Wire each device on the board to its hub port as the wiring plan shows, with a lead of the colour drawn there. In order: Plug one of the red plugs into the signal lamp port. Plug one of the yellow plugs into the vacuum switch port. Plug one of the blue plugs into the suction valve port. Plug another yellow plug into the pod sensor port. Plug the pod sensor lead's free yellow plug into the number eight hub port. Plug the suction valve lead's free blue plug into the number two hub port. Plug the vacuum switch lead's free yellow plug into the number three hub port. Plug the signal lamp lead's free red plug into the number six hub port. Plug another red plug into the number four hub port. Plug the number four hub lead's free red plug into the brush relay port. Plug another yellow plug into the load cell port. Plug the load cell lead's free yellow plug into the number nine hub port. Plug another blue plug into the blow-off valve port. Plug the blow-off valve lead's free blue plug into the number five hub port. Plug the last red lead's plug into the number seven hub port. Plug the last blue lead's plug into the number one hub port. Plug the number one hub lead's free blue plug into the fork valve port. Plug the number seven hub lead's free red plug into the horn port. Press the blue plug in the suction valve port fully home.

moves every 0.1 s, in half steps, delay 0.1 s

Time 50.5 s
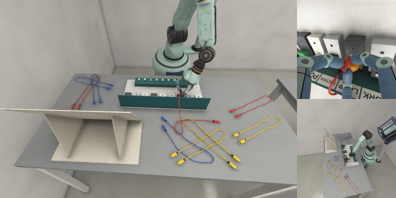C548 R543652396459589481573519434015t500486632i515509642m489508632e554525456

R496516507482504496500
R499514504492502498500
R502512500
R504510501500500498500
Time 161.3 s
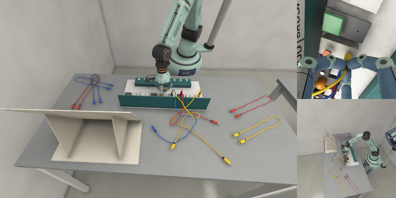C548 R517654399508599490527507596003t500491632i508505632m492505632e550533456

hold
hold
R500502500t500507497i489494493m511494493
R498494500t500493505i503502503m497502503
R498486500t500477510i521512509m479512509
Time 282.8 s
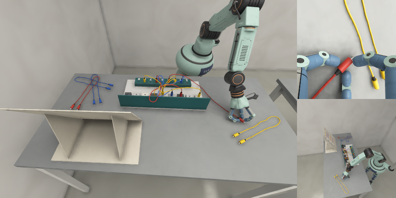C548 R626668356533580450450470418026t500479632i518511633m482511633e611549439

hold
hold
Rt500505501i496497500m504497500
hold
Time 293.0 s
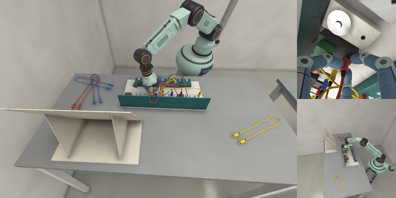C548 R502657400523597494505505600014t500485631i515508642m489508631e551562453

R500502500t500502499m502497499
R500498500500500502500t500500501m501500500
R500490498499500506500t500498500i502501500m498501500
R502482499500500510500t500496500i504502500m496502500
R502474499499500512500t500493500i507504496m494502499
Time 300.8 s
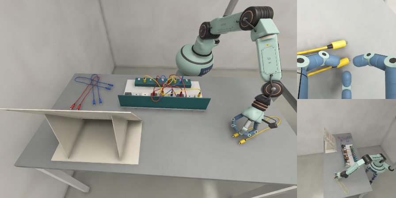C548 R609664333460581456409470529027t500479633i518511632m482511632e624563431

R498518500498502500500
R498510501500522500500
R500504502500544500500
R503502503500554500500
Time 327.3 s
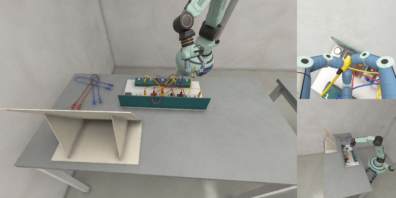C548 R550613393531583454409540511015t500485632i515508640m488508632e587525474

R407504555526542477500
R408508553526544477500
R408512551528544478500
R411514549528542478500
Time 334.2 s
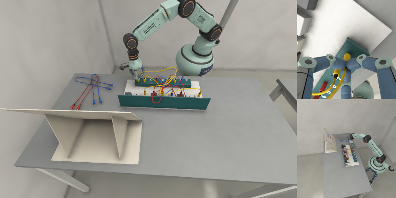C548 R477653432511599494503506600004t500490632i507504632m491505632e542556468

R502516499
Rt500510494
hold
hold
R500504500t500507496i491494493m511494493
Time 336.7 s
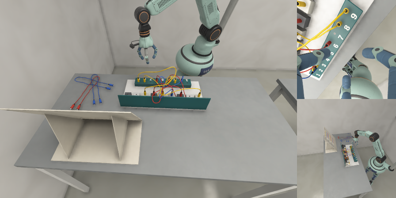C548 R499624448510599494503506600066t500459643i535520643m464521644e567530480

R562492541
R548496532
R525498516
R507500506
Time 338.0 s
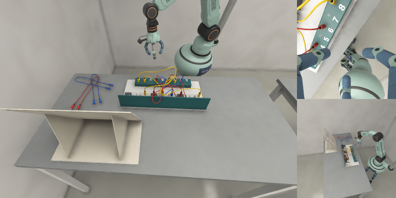C548 R504623456511599494505505600066t500459643i535520643m464521644e571524485

B490483491
B489480490
B488478489
B486475488
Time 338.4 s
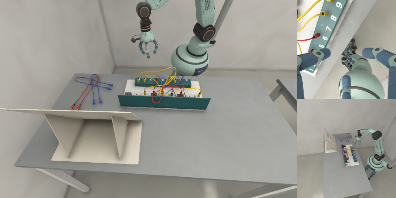C548 R494623459511599494507506600066t500459643i535520643m464521644e564524485

B485473486
B484472485
B483469484
B482468483
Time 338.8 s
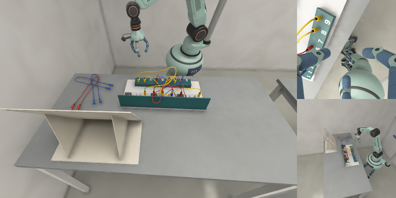C548 R479623464511599493512505599066t500459643i535520643m464521644e550524487

B481466482
B480465482
B480464482
B479463481
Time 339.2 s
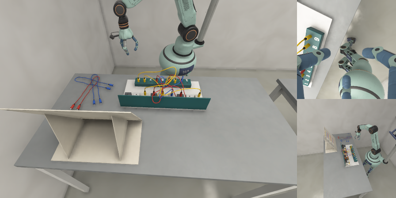C548 R460623470510599493517506598066t500459643i535520643m464521644e533524490

B478462480
B478461480
B478460479
B478461480
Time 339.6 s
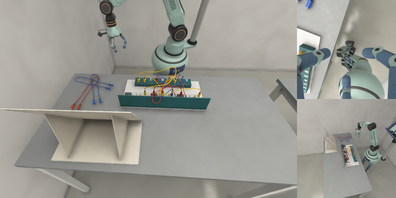C548 R438623479510599492523506597066t500459643i535520643m464521644e513524494

R500500498 B478461480
B478461479
B478461479
B478462480
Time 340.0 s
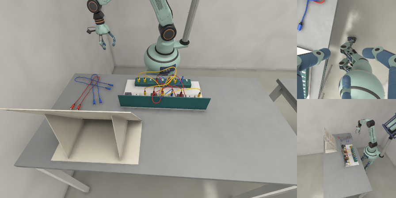C548 R417623490509599491529506596066t500459643i535520643m464521644e493524500

B478462481
B479463481
B480465482
B481466482
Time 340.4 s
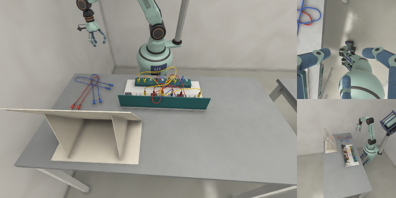C548 R398623501509599491534506594066t500459643i535520643m464521644e473524506

B482467483
B483469484
B483470485
B484472486
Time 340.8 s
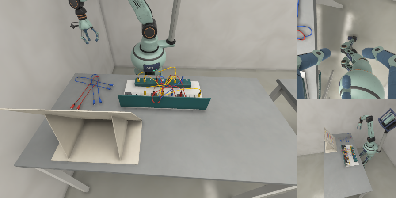C548 R382623511508599491539505592066t500459643i535520643m464521644e457524513

B486475487
B487476487
B489479489
B490482491
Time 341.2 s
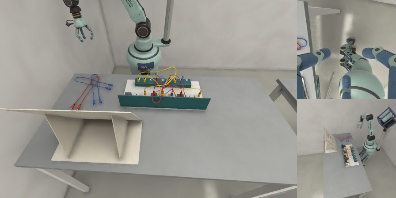C548 R370623520508599490543506590066t500459643i535520643m464521644e445524519

B491484492
B493487493
B494489494
B496492496
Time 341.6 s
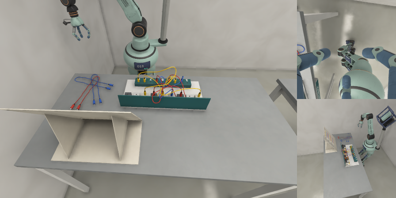C548 R363623525508599490545506589066t500459643i535520643m464521644e437524523

B497495497
hold
hold
hold
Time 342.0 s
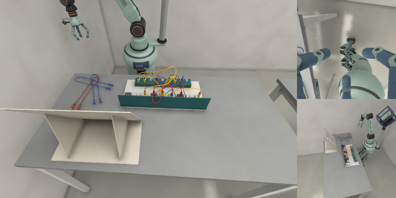C548 R361623527508599490545505589066t500459643i535520643m464521644e435524524

hold
hold
R501494496498488500500t500502498i497499496m503498496
R504488491496474499500t500508494i490495489m511494489
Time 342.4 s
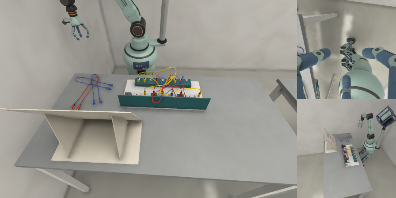C548 R361623527508599490545506589066t500459643i535520643m464521643e435524524

R508488481496462499500t500513490i490495490m510494490
R510490474494454501500t500510492i491495494m509495494
R513492468492446500500i492495498m508495498
R517496461490442500500i495497499m505497499
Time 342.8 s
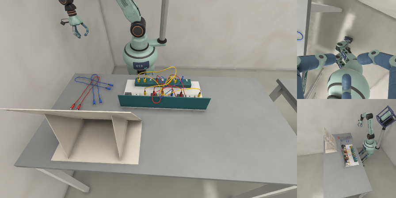C548 R364620521511599489510510599038t500473633i523513633m477513633e436524523

R518498457490440498500t500503499i496497499m504497499
R521500455488440497500t500506500
R521502454488442499500t500500499i496498499m504498499
R521504452488442499500t500502497i491495495m509495495
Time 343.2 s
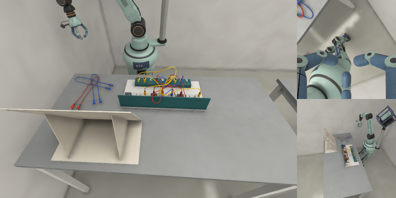C548 R368620513517598487472517594029t500476633i519511632m481511632e436524521

R522506450486440499500t500502499i497499499m503499499
R522508448486440499500t500507498i494496497m506497497
R522508448485440501500t500500501i503501502m497502502
R522508448485442501500t500500502i505503503m495503503
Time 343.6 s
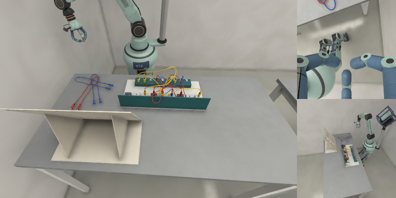C548 R373621500524596487430526566017t500480630i513507630m487508630e437525516

R522510448484444498500
R522512448484444498500
R523512446482442498500
R525512444482442500500
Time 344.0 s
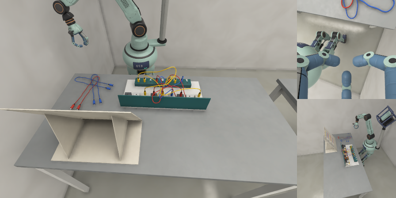C548 R378623490529595487411532533026t500479633i518511633m482511633e436526513

R525514444482442500500
R525514444482444498500
R525516444480444497500
R523516444478444499500
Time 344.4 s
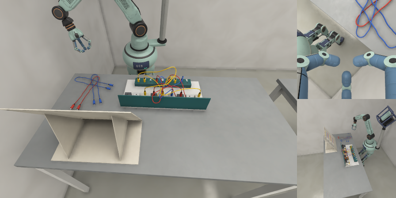C548 R384627477536593488408534482027t500479633i518511633m481511633e435529507

R525516444478444499500
R526520442478442497500
R526520442478444497500
R525520444478446497500
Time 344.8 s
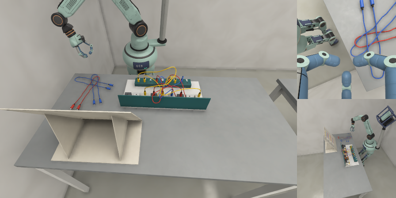C548 R389630466541591490422529445027t500479633i518511633m481511633e433531503

R525522446476446497500
R525524444476444497500
R525524444476446497500
R525524444474448496500
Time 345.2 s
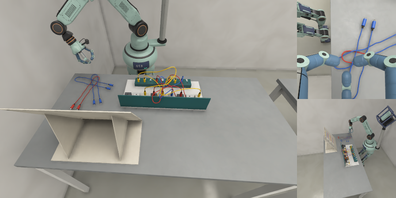C548 R395635454547588493453519414027t500479633i518511633m481511633e431536496

R525526446474448496500
R527528445473446494500
R527530445473446494500
R525530446473448494500
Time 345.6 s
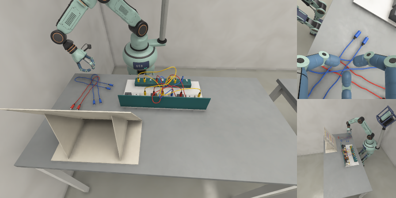C548 R401641442553585496492501400027t500479633i518511633m481511633e429542488

R524532450473448494500
R525536452473450494500
R524538456473454494500
R521536464477460493500
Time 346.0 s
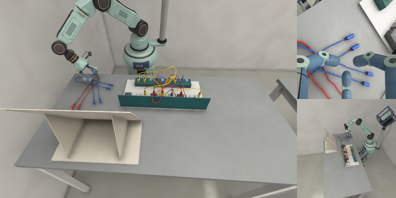C548 R407648431557582501529481406027t500479633i518511633m481511633e427550480

R519538472485472494500
R515538479490488498500
R509524490
hold
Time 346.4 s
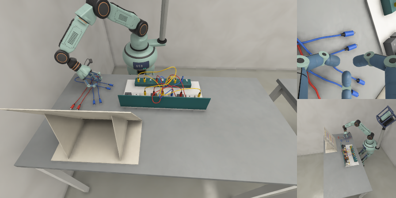C548 R410656426560580503544470415027t500479633i518511633m481511633e425557474

R502500500500500500500
R500500500
hold
R504502501
R526512502500496500500
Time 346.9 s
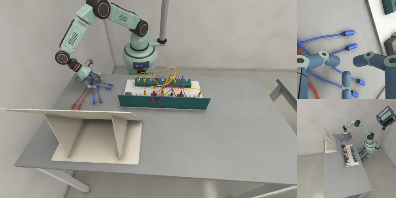C548 R410656426560580502544470415027t500479633i518511633m481511633e425558474

R549522501500494500500
R561526502500494502500
R559528503500494502500
R541532499
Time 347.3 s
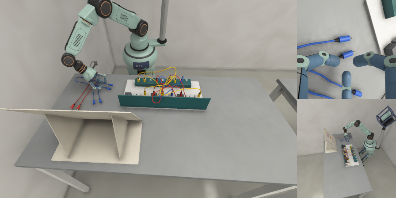C548 R419660426559580504547470417027t500479633i518511633m481511633e429556472

R522534495
R509528496
R502518499500504500500
R500510500500522500500
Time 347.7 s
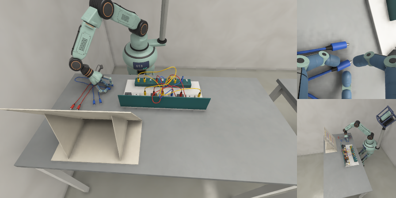C548 R425667426559581505548470417027t500479633i518511633m481511633e431558470

R498504500500544500500
R496500499500554500500
R494502499500552500500
R497506497500534500500
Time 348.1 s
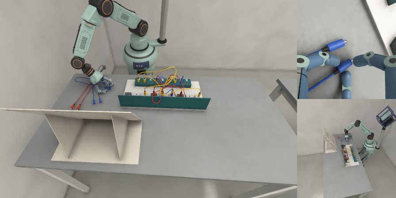C548 R425668425558581490524471408027t500479633i518511633m481511633e431554473

R500510498
R502510499
Rm500499500
hold
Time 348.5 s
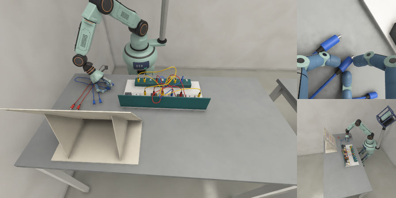C548 R424669425556581482510471405026t500480632i518511633m482512633e431552474

hold
Rt500504501i496497500m504496500
hold
Rt500504501i496497500m504497500
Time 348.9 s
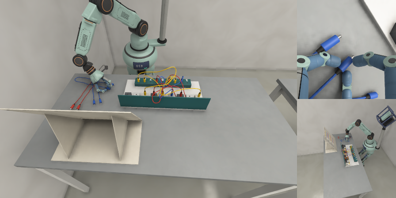C548 R424669425556581482510472405022t500481632i517510633m484510633e431552474

Rt500504501i495497500m504497500
R502508499i495498500m504497500
Rt500499500i499500500m500499500
Rt500501498i496498497m503497497
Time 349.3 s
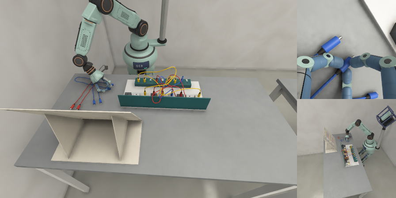C548 R424669425556581481510471405014t500485633i513508633m487508633e431552474

Rt500502498i495497497m504497496
hold
R502504499i497498498
R500496498i498498499
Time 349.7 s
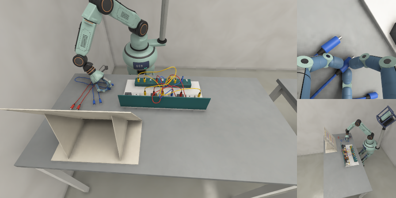C548 R424669425556581481510471405013t500485632i512507631m488508632e431552474

R500486500
R502472500t500504498i498499500m505495497
R502462500i497499500m506495496
R500454500
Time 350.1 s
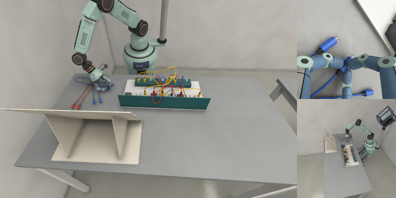C548 R425663424556581481510471405011t500485632i510505631m488508632e432549476

R500462500t500505497m506494495
R500480500i499499499
hold
hold
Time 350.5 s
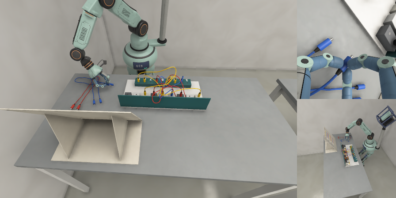C548 R425658425556581481511471405011t500485632i509505631m488508632e434546478

hold
Ri505503504m505494495
Ri499500502
Ri497499501
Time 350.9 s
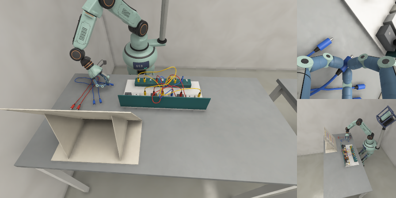C548 R425658425556581481511471405012t500485632i511506632m488508632e434547478

Ri497499501
Ri497499501
Ri497499501
hold
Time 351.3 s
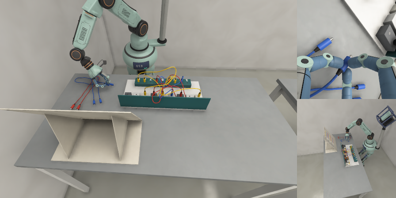C548 R425658425556581481511471405011t500485632i510506634m488508633e434547478

hold
hold
hold
R489500487500506500500
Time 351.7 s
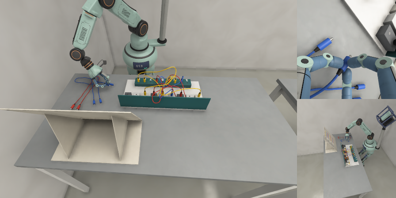C548 R425658425556581481511471405011t500485632i509506635m488508633e434547478

R477498474498514501500
R470498469496526501500
R468500470496540501500
R467502472496550501500
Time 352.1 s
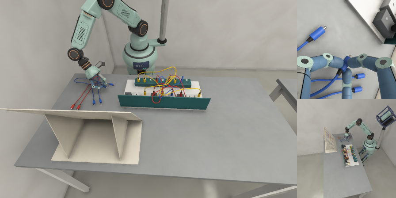C548 R420658419553580472497469405011t500485632i509506635m488508633e433547478

R469504472496552501500
R473506475498556500500
R474508478500556500500
R476512478500556500500
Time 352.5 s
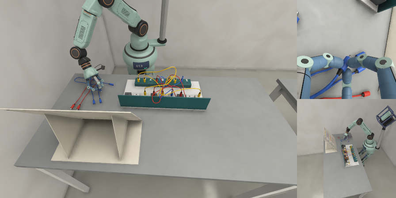C548 R412659412535580451456468416011t500485632i509506635m488508633e434545480

R478516479500554498500
R480522481502544499500
R483526484502532499500
R490528490502518500500
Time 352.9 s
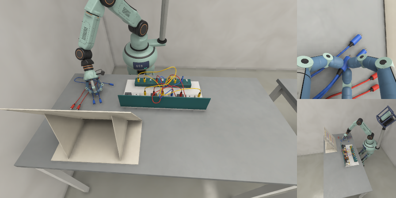C548 R408663408520580444432470433011t500485632i509506635m488508633e435545479

R496524493500506500500
R497514495
hold
Ri502501503
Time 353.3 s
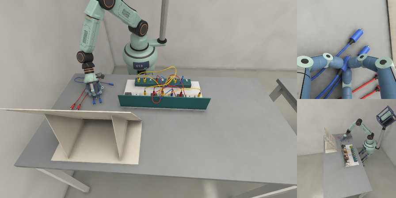C548 R406667406517580443428470437011t500485632i509506635m488508633e434548477

Ri503501503
Rt500504498i502501502m504495497
Rt500501499i499499499m501498499
R501500502t500499500i499499497m499500500
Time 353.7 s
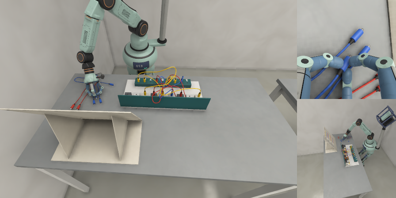C548 R406668406517580443428470437013t500485632i512507638m488508632e434548477

R501498502t500496500i501501498m497502500
R500494500t500495500i503502498m495503500
R500482500t500491500i510506498m491504500
R500468500t500495500m495502500
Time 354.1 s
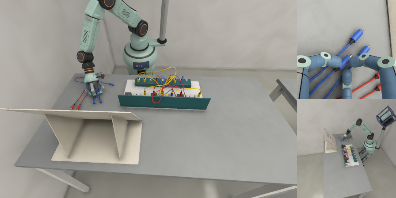C548 R406667407517580443428470437019t500481632i513507635m485510632e434547477

R500452500t500498500i506503498
R500448500i502501499
R500466500
R500488498
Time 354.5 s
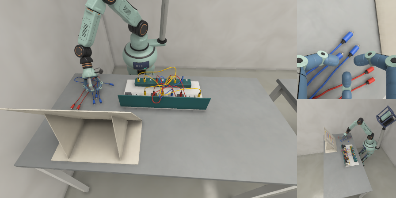C548 R406657407517580443428470437030t500477632i520511633m481512632e438541481

hold
R500500500
R503502497502502500500
R517510479502512500500
